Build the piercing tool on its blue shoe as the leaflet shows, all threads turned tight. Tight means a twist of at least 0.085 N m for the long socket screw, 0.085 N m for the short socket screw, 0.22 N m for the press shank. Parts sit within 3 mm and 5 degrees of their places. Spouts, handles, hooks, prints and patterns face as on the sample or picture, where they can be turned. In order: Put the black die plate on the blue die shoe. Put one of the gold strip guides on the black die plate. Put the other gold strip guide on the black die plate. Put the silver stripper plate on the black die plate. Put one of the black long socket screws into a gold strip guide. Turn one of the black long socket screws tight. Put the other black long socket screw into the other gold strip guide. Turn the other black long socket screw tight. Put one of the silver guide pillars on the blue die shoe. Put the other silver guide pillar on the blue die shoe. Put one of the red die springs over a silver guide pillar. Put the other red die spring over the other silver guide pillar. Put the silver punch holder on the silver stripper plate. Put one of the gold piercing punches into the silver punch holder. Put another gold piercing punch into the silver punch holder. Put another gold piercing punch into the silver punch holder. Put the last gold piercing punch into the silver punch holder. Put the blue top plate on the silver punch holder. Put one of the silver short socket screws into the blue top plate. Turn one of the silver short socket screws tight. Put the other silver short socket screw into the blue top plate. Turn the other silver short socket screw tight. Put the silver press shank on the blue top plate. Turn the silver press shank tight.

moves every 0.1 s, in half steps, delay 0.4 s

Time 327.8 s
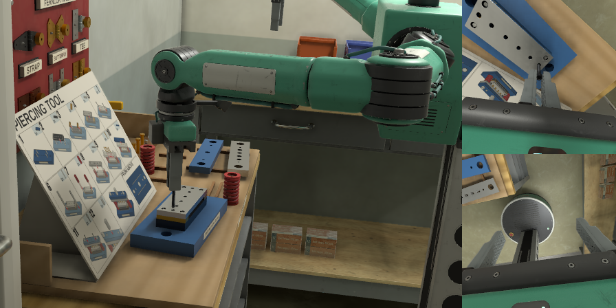C518 R534560714500600500515500599110e574525796 L480612533501600499530499405008e565551496

L503508502
L503508499
L502508501
L502508501
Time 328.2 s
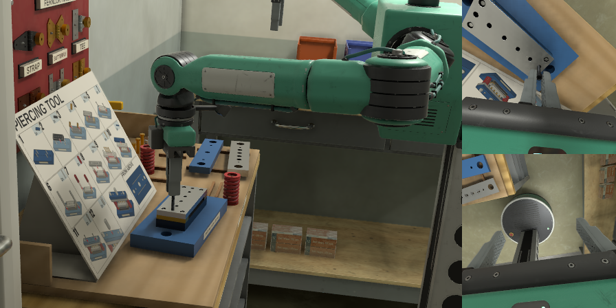C518 R534560714500600500515500599110e574525796 L480615533501600499530499405008e565552496

L503508502
L503508502
L502508501
L502508501
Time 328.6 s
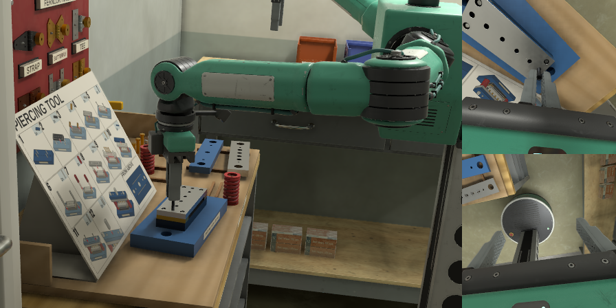C518 R534560714500600500515500599110e574525796 L480617533501600499530499405008e564552496

L502508501
L503506502
L503506502e492490504
L502506501e493494503
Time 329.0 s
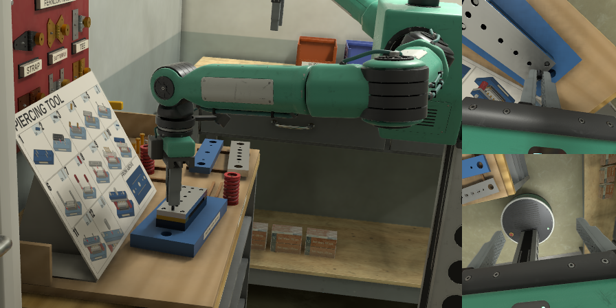C518 R534560714500600500515500599110e574525796 L480619533501600499530499405008e564552496

L502502501e493500503
L502498501e496496502
Le496494502
hold
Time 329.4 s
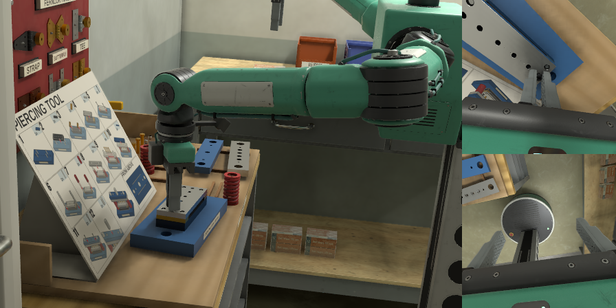C518 R534560714500600500515500599110e574525796 L480621533501600499530499405008e564552496

hold
hold
hold
L501498503500508500500
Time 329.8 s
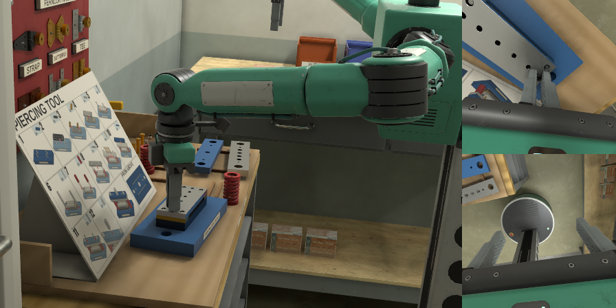C518 R534560714500600500515500599110e574525796 L480621533501600499530499405008e564551496

L501498503500522500500
L501498503500540500500
L501498503500558500500
L501498503500582500500
L501498503500600500500
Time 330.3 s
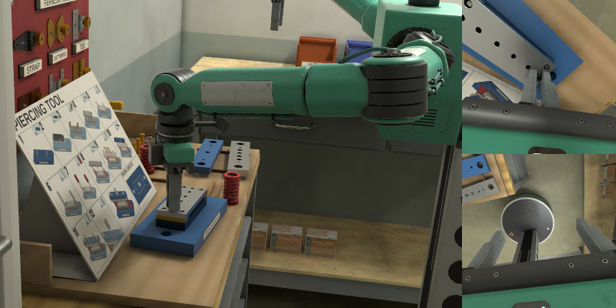C518 R534560714500600500515500599110e574525796 L480621533501600499523499403008e564551496

L501498503501606498500
L501498503501608498500
L501498503503608499500e496494502
L501498503503608499500
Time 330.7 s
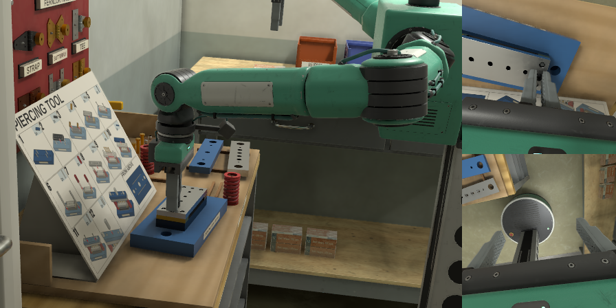C518 R534560714500600500515500599110e574525796 L480621533501600498465499406008e564552496

L501498503503608499500
L501498503501606498500
L502498504501608498500
L502498504501608498500
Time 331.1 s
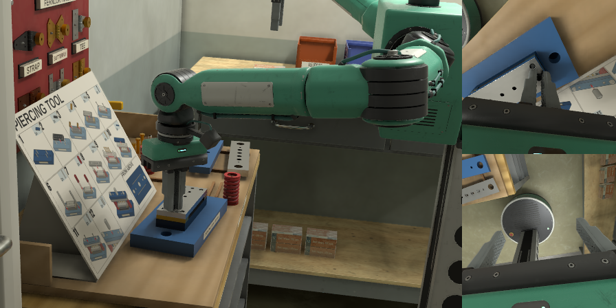C518 R534560714500600500515500599110e574525796 L480621533501600499408500461008e564552496

L502498504501608498500e492494504
L502498504501608498500
L502498504501608498500
L502498504501604498500
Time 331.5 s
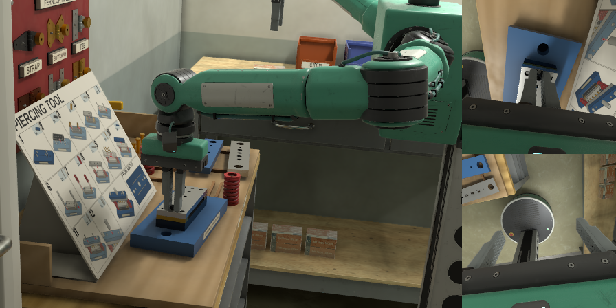C518 R534560714500600500515500599110e574525796 L480621533501600499408501540008e564553496

L502498504501586498500
L502498504501562498510
L503496502501528498507
L503498502500500500500
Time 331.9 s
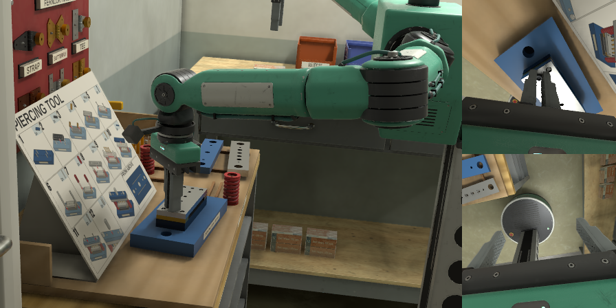C518 R534560714500600500515500599110e574525796 L480621533501600499466501594008e564552496

L502498501500482500500e496494502
L503498499500472500500
L502496501500458500500
L503498502500440500500
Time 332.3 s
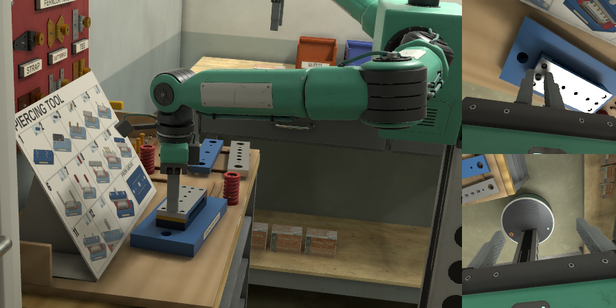C518 R534560714500600500515500599110e574525796 L480621533501600499490501600015e564553496

L503498502499422502500
L502496501499408502500e496496502
L502496501499400502500
L502496501499398502500
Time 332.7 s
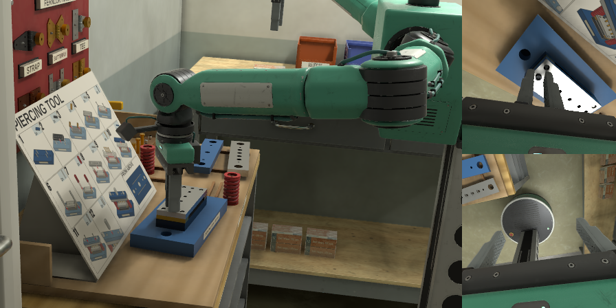C518 R534560714500600500515500599110e574525796 L480621533501600500459501591015e564552496

L503498502500400500500
L502498501499400502500e496496502
L502498501499400502500
L502496501499400502500
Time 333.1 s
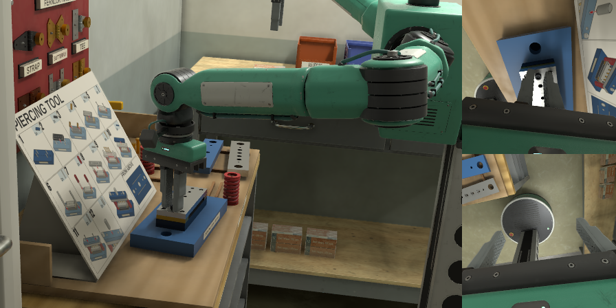C518 R534560714500600500515500599110e574525796 L480621533501600499408501540015e564552496

L504498501499398502500
L502498501499398502500e496494502
L502498501499400502500
L502496501499400502500
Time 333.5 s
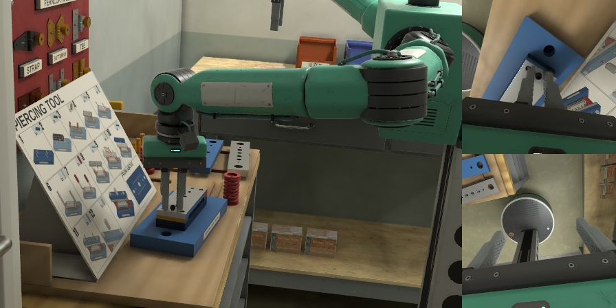C518 R534560714500600500515500599110e574525796 L480621533501600499406500465015e564552496

L503498502500400500500
L502496501499400502500
L502496501499400502500e496496502
L504498501499400502500
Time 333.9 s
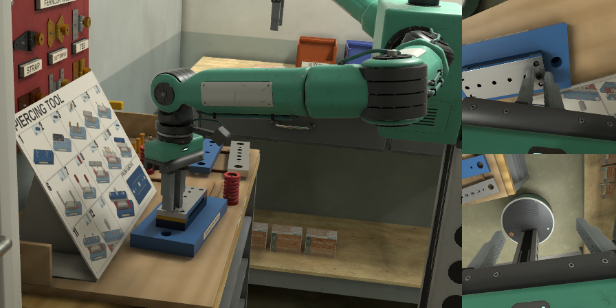C518 R534560714500600500515500599110e574525796 L480621533501600499458499409015e564552496

L502498501499400502500
L502498501500400500500e492492504
L502496501500400500500
L503496502499400502500
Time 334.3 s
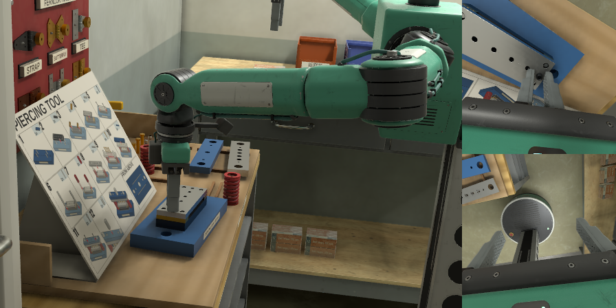C518 R534560714500600500515500599110e574525796 L480621533501600499532499405015e564552496

L503498502497400501500
L502498501499398502500
L502498501499398502500
L503498502500404500500e496494502
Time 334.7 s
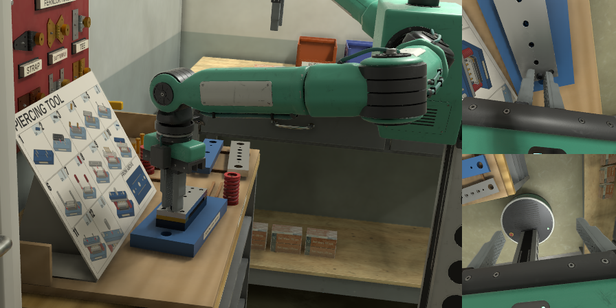C518 R534560714500600500515500599110e574525796 L480621533501600499589499455015e564552496

L502496501500420500500
L502496501499440502500
L503498502500468500500
L503498502500490500500
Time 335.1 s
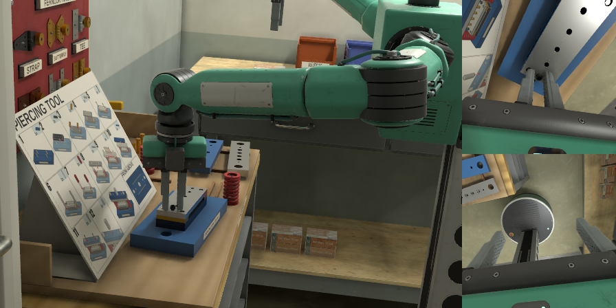C518 R534560714500600500515500599110e574525796 L480621533501600499596499529015e564552496

hold
L502498501500500500500
L502498501500502500485
L503498499502510501500
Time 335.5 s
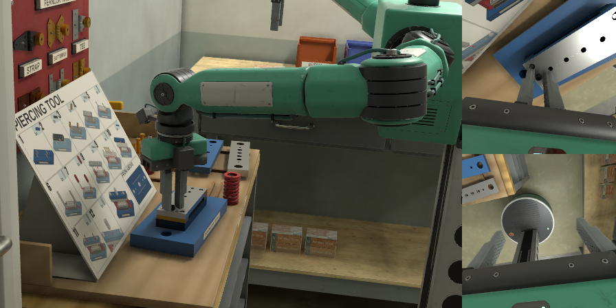C518 R534560714500600500515500599110e574525796 L480621533501600499584499555015e564552496

L503498499502522501500
L503498499502540501500
L503498499500558500500
L503498499500578500500
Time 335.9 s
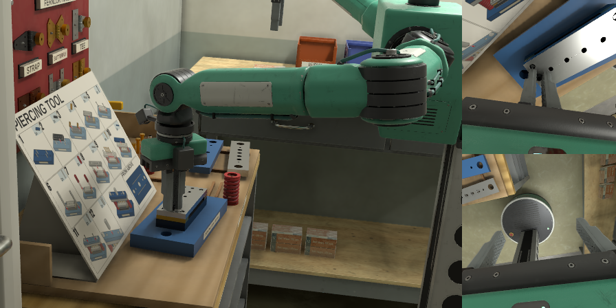C518 R534560714500600500515500599110e574525796 L480621533501600500586499552008e564552496

L503498499500594500500e496496502
L503500499499600502500
L502500501499602502500
L502500501500602500500
